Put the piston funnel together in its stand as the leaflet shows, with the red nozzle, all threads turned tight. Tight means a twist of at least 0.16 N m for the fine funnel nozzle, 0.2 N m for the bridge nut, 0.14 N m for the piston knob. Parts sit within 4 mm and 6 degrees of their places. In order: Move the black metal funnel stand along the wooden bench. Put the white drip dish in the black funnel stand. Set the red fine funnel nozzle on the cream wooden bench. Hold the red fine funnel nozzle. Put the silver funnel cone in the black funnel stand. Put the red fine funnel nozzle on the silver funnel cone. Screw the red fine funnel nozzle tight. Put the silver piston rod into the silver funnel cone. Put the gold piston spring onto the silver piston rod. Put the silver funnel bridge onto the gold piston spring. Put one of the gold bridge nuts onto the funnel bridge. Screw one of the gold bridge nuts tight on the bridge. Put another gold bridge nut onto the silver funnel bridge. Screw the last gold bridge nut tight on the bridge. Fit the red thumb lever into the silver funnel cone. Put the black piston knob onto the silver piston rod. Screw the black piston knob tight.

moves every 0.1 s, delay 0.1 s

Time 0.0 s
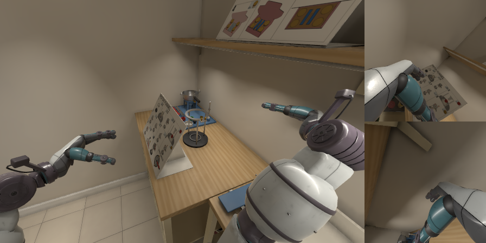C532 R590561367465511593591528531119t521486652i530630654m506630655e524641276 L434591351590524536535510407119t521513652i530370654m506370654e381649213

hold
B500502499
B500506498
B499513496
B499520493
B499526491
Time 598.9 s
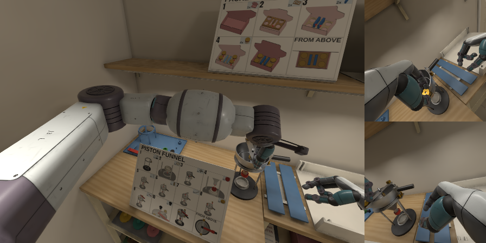C532 R622632331432565535545500589010t521537653i523580654m508554593e669541192 L575608348500600500437500422015t521461653i530424655m506428654e443549344

L500500500500516500500t504468487i498525490m501509496e488499499
L500500500499518500500t503467487i498526490
L500500500499519499500i499527489m501506497
L500500500500520499500
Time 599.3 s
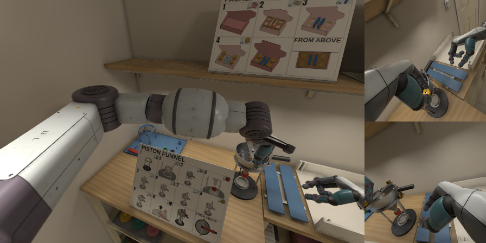C532 R622633331432565535545500589010t521537653i523580654m508554593e669541192 L575609348499600500421500438013t525460653i529423655m506430653e440549344

L500500500500520499500
L501500501500519500500e493500500
L501500501499519500500t498469487
L501500501500518500500
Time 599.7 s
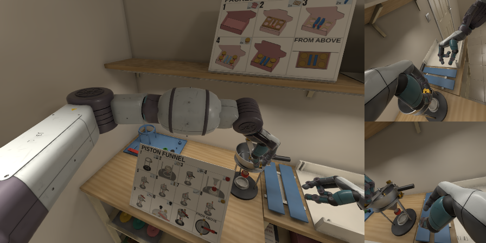C532 R622632331432565535545500589010t521537653i523580654m508554593e669541192 L575609348500600501408500462010t528458652i533424655m506430652e436550344

L500500500499516499500t495470487
L500499500499512499500
hold
Lt492471488m501503499
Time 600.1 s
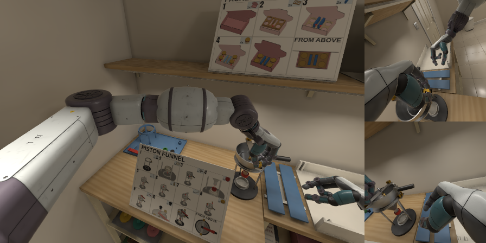C532 R622632331432565535545500589010t521537653i523580654m508554593e669541192 L575608348501600500402500480009t530457652i533424655m506432652e435552343

hold
Lt490470487i496527488
Lt494485495i497514495m500501499
Lt501500500i501500500m500500499
L500500500t500501500m500499500
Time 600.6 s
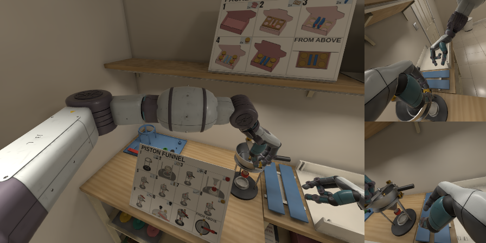C532 R622632331432565535545500589010t521537653i523580654m508554593e669541192 L575608348500600500402500480010t530458652i531423655m505432652e435552344

L500500500500501500500i501500500
Lt499500499i500500499m500498500
Lt499501499i500499499
Lt498504500i501496500m500493501
Lt494509501i499493500m501486502
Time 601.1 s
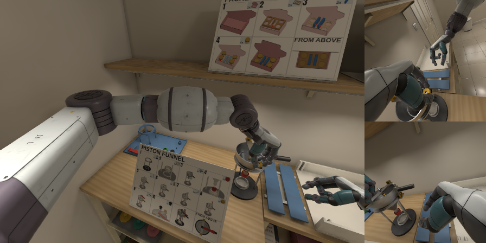C532 R622632331432565535545500589010t521537653i523580654m508554593e669541192 L575608348500600500402500481014t531460652i533421655m505430652e435552344

Lt493508501i498495499m501483502
Lt494504501m500490502
Lt496501501i498501500m500498501
Lt498500500
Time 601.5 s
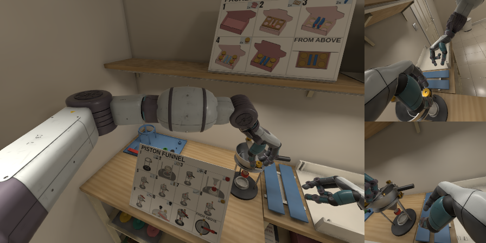C532 R622632331432565535545500589010t521537653i523580654m508554593e669541192 L575608348500600500402500481033t524468653i531415654m506414654e435552344

Lm500502500
Lt499500500
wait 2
L500498500i500499500
L499495501
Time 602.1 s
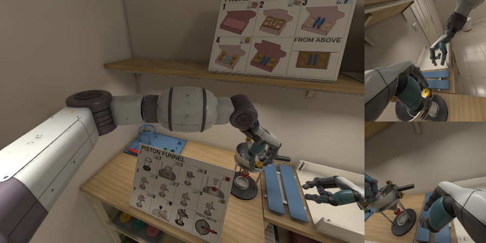C532 R622632331432565535545500589010t521537653i523580654m508554593e669541192 L575608348500600500402500481032t522468653i530416655m506416654e435552344

L494487504e495489500
L487480509
L476477517501499500500
L466480523501499500500
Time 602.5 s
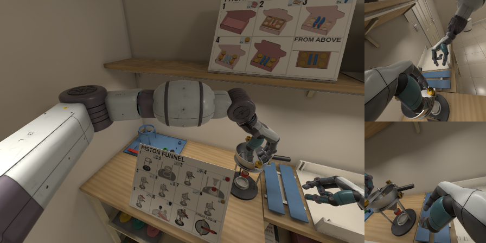C532 R621632331432565535545500589010t521537653i523580654m508554593e669541192 L572602350500600500402500481032t522468653i530415655m506416654e432549343

L459484529501499499500e463494493
L457485531501499499500
L457486531502499499500
L459488528
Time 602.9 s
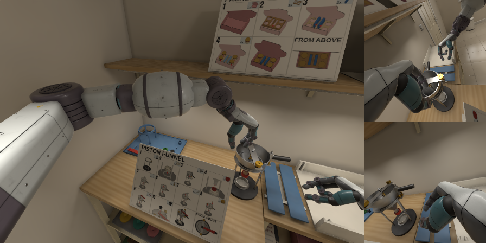C532 R622632331432565535545500589010t521537653i523580654m508554593e669541192 L556595362502600502402502479032t522468653i530415655m506416654e418546341

L468490522
L479493515e484496494
L490497507
L498499502501499500500
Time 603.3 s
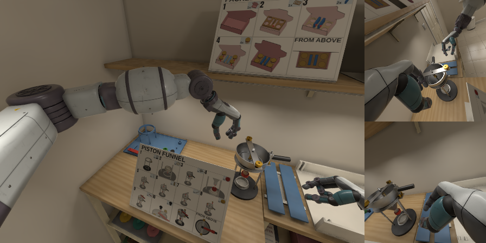C532 R622632331432565535545500589010t521537653i523580654m508554593e669541192 L544592370502600503402503479032t522468653i530415655m506416654e407547338

L500501500
hold
hold
L500500500
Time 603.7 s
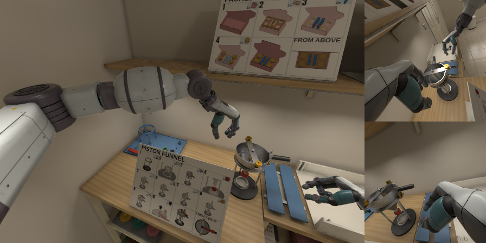C532 R622633331432565535545500589010t521537653i523580654m508554593e669541192 L543592371502600504402503479032t522468653i530415655m506416654e406546337

Le502509501
Le503525502
Le505537502
Le508541501
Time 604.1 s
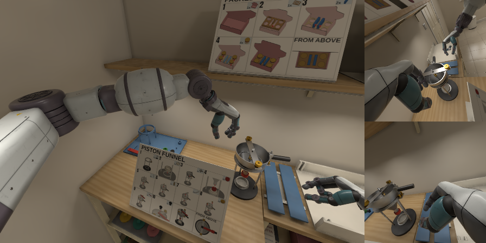C532 R622633331432565534545500589010t521537653i523580654m508554593e669541192 L543592370502600504402503478032t522468653i530415655m506416654e406550338

Le510541499
Le512541498
Le514541498
Le516540497
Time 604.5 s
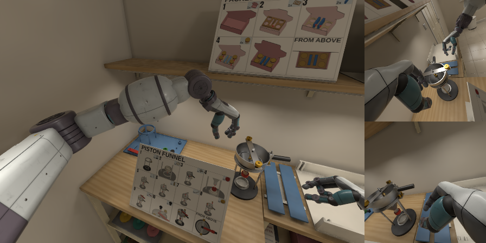C532 R622633331432565535545500589010t521537653i523580654m508554593e669541192 L543592371503600504402504478032t522468653i530415655m506416654e410567337

L501501500500501501500e519540496
Le521539495
Le523539494
Le524538493
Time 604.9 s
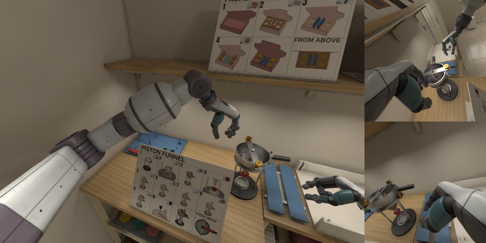C532 R622633331432565535545500589010t521537653i523580654m508554593e669541192 L543592371502600504402503479032t522468653i530415655m506416654e417584336

Le526536492
Le528535491
Le531533490
Le533532489
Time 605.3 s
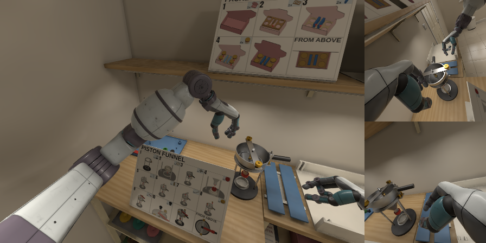C532 R622632331432565535545500589010t521537653i523580654m508554593e669541192 L543592371503600503402503479032t522468653i530415655m506416654e427599332

Le535530488
Le536528487
Le538525486
Le538522485
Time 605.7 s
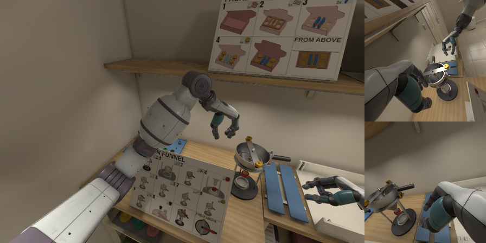C532 R622632331432565535545500589010t521537653i523580654m508554593e669541192 L543592371503600503402503479032t522468653i530415655m506416654e440612327

Le528515490
hold
hold
hold
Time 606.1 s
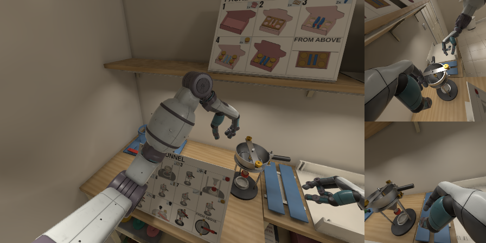C532 R621632330432565535545500589010t521537653i523580654m508554593e669541192 L543592370502600503402503479032t522468653i530415655m506416654e451619322

hold
L493499505e487495504
L484497511501499500500e471487508
L470496519501499499500e452480511
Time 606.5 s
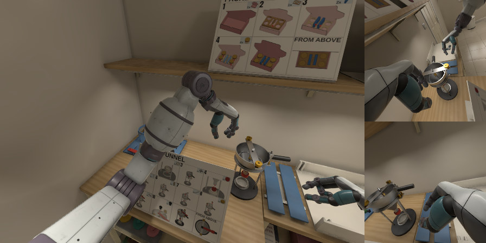C532 R621632331432565535545500589010t521537653i523580654m508554593e668541192 L541591372502600504402503479032t522468653i530415655m506416654e450618323

L459497525501498498500e451485507
L451504528500496498500
L451510527500494498500
L453517523500493498500
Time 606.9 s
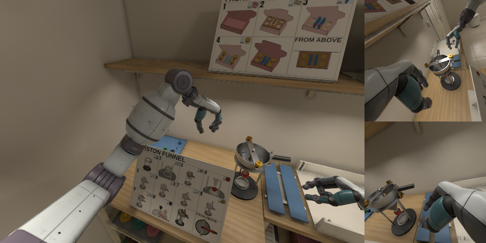C532 R622632330432565535545500589010t521537653i523580654m508554593e669541192 L526592382503600505403505475032t522468653i530415655m506416654e432612325

L454523521500492498500
L454529519500491498500
L454530518500490499500
L454531517500491499500
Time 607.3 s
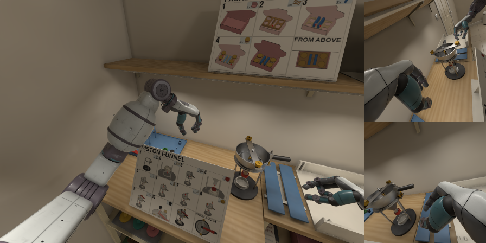C532 R622632330432565535545500589010t521537653i523580654m508554593e669541192 L506601390506600506407508464032t522468653i530415655m506416654e418618319

L455531518500491499500
L455532518500491499500
L456531518500491498500
L456531517500491498500e480513477
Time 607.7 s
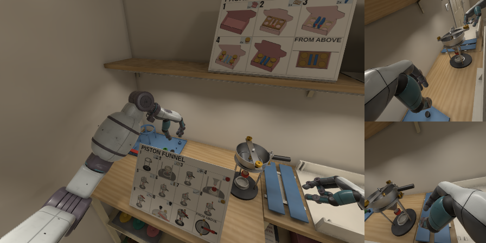C532 R622632330432565535545500589010t521537653i523580654m508554593e669541192 L488614398507600506413509452032t522468653i530415655m506416654e406623310

L455531517500491499500
L455532517500491499500
L455532518500491499500
L456531518501491498500
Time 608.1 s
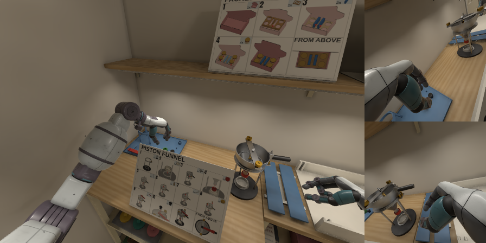C532 R622632331432565535545500589010t521537653i523580654m508554593e669541192 L470627405509599506420511441032t522468653i530415655m506416654e398628302

L456530518501490499500
L456531518500490500500
L456530519498489501500
L456529520497488502500
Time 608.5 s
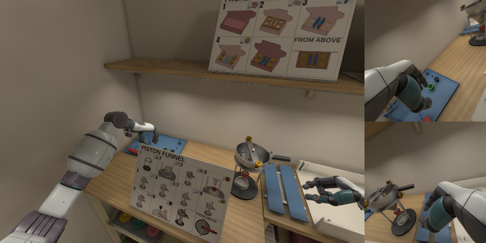C532 R622632331432565535545500589010t521537653i523580654m508554593e669541192 L452640413510599507429512431032t522468653i530415655m506416654e392630295

L457529521496487504500
L457529522494485506500
L458527523493485507500
L463523521494486507500
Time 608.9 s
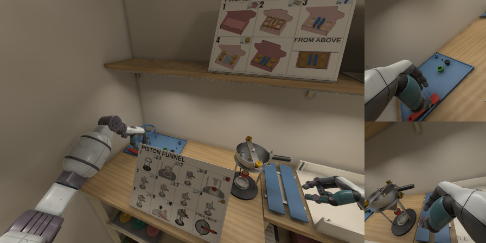C532 R622632331432565535545500589010t521537653i523580654m508554593e669541192 L434651422504600500443503418032t522468653i530415655m506416654e390629295

L470520517495488506500
L481512511497492505500
L490506506499496503500
L497502503
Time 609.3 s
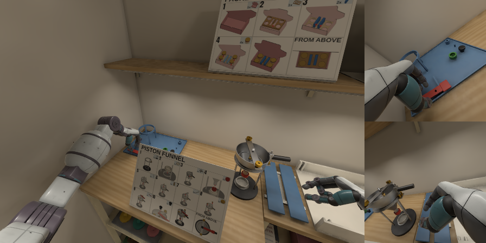C532 R622632331432565535545500589010t521537653i523580654m508554593e669541192 L422659427498600493455493411032t522468653i530415655m506416654e390625299

hold
L500500500500500501500
hold
Le504503500
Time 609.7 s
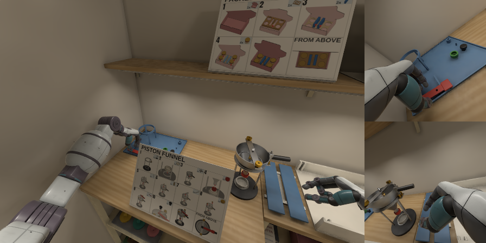C532 R622632331432565535545500589010t521537653i523580654m508554593e669541192 L422659428497600494456493410032t522468653i530415655m506416654e391625300

Le512508500
L501500500e519512501
Le523513501
Le524513502
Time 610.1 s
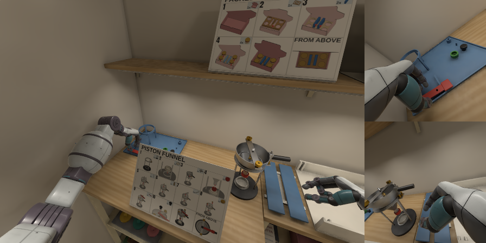C532 R622632331432565535545500589010t521537653i523580654m508554593e669541192 L422659428497600494456493410032t522468653i530415655m506416654e395627300

hold
hold
hold
hold
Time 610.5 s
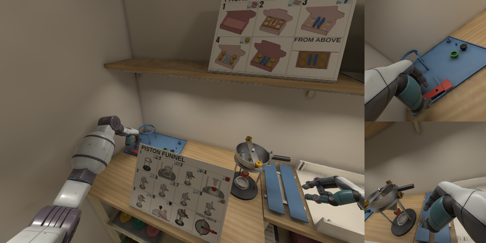C532 R622632331432565535545500589010t521537653i523580654m508554593e669541192 L422659428497600494456493410032t522468653i530415655m506416654e401631300

hold
hold
L501503501
L500506501
L501512502500499500500
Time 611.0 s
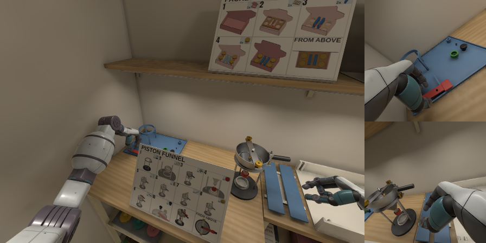C532 R622632331432565535545500589010t521537653i523580654m508554593e669541192 L422659428497600494456493410032t522468653i530415655m506416654e401631301

L501514503
L501514502
L500510501
L500507500
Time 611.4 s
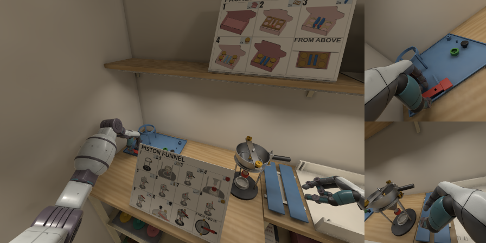C532 R622632331432565535545500589010t521537653i523580654m508554593e669541192 L422664429497600494457493410032t522468653i530415655m506416654e402632300

L500504500
hold
L500501500
hold
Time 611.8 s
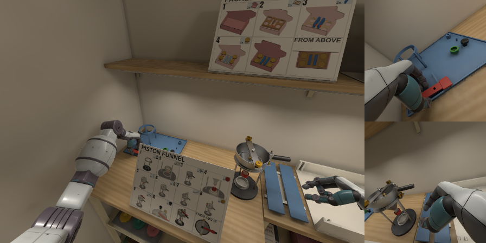C532 R622632331432565535545500589010t521537653i523580654m508554593e669541192 L422666429497600494457493410032t522468653i530415655m506416654e402632300

hold
Lt500496500i500504500m500504500
Lt500494500i500506500m500505500
Li500506500m500505500
Lt500495500i500505500m500505500
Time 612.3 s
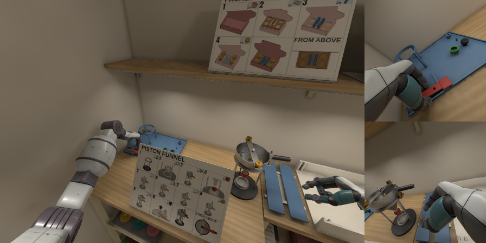C532 R622632331432565535545500589010t521537653i523580654m508554593e669541192 L422666429497600494457493410024t522464653i530420655m506420655e402632300

Lt500497499i500503499m500501499
Lt500499500i500502500m500501500
Lt500498499i500502499
Lt500495499i500504499m500502500
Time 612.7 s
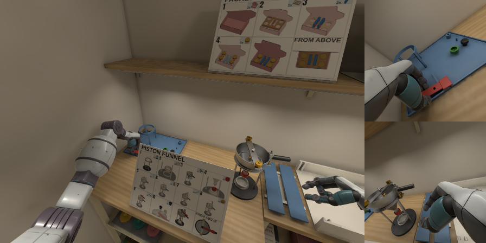C532 R622632331432565535545500589010t521537653i523580654m508554593e669541192 L422666429497600494457493410020t522462653i530423655m506422654e402632300

hold
hold
L500500501
L500500502500499500500
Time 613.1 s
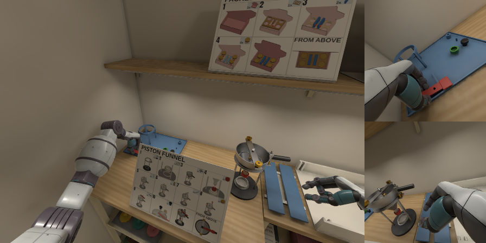C532 R622632331432565535545500589010t521537653i523580654m508554593e669541192 L422666429497600494457493410018t522461653i530424654m506423654e402632300

L501500503500498500500
L502500504500498500500
L503500505500497500500
L503500506500497500500
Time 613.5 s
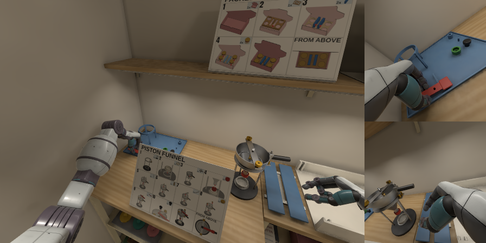C532 R622632331432565535545500589010t521537653i523580654m508554593e669541192 L423666431497600494459493409017t521461653i530424654m506423654e403632301

L502501505500497500500
L501501504
hold
hold
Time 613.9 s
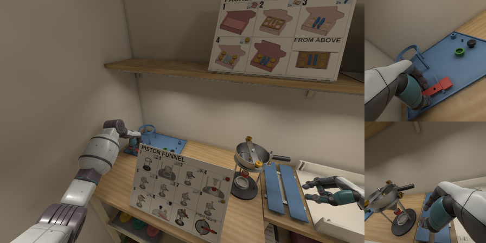C532 R622632331432565535545500589010t521537653i523580654m508554593e669541192 L423666432497600493462493408017t521461653i530424654m506423654e404631302

hold
Lt500498500i500501500
Lt500501500i500501500m500501500
Li500499500m500499500
Lt500501500
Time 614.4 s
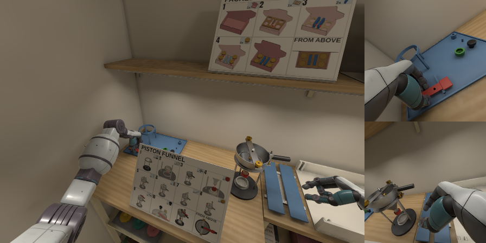C532 R622632331432565535545500589010t521537653i523580654m508554593e669541192 L423666432497600493462493408018t521461653i530424655m506423655e405631302

Lt500501500i500498500m500498500
hold
hold
L500500500501500499500
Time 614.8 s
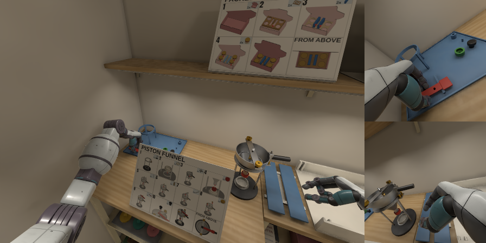C532 R622632331432565535545500589010t521537653i523580654m508554593e669541192 L423666432497600493462493408021t521463653i530422655m506421655e405631302

L500501500502500499500
L500501499503501499500
L500502498504501499500
L499502498504501498500
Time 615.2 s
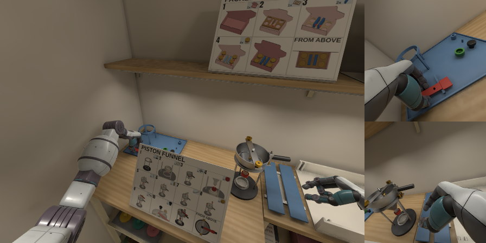C532 R622632331432565535545500589010t521537653i523580654m508554593e669541192 L423667432498600497461496408022t521463653i530422655m506421655e404632301

L499502499504501498500
L499501499503501499500e502505495
Le503504497
hold
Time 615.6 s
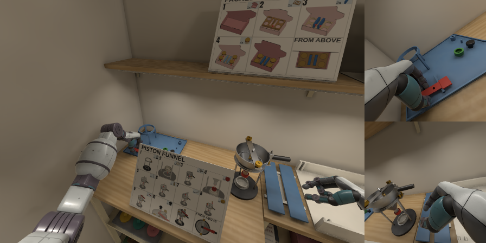C532 R622632331432565535545500589010t521537653i523580654m508554593e669541192 L423667432500600501460502408022t521463653i530422655m506421655e404635298

hold
hold
Lt500497500i500502500m500502500
Lt500494500i500505500m500505500
Lt500497500m500505500
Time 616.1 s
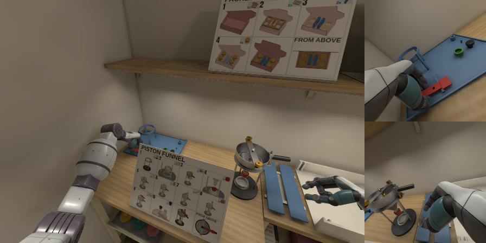C532 R622632331432565535545500589010t521537653i523580654m508554593e669541192 L423667432500600501460501408020t521463653i530422655m506421655e404635298

Lt500497499i500501499m500501499
Lt501493498i500502499
Lt501489497i499504498m500501498
Li499506498m500503499
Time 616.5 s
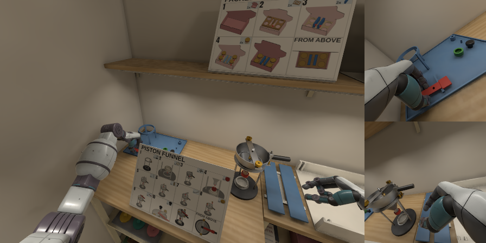C532 R622632331432565535545500589010t521537653i523580654m508554593e669541192 L423667432500600501460501408019t521461653i530423655m506422655e404635298

Lm500504499
hold
hold
L500498500
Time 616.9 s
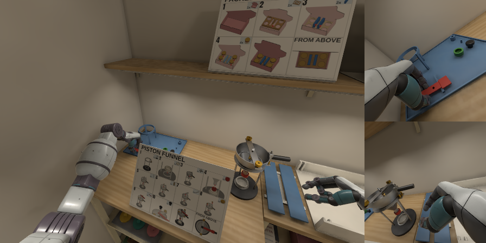C532 R622632331432565535545500589010t521537653i523580654m508554593e669541192 L423667432500600501460501408018t521461653i529423654m506423654e404635298

L500495500
L502488498
L504484496
L504484496
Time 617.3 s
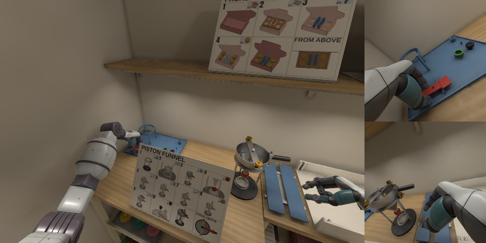C532 R622632331432565535545500589010t521537653i523580654m508554593e669541192 L424664431500600502460502408018t521461653i529423654m506423654e404635298

L503489497
hold
L501499499
hold
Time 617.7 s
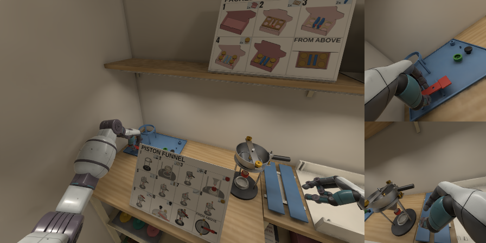C532 R622632331432565535545500589010t521537653i523580654m508554593e669541192 L425660431500600502460502408018t521461653i529423654m506423654e403635298

hold
L502497499
L506494498
L516485494
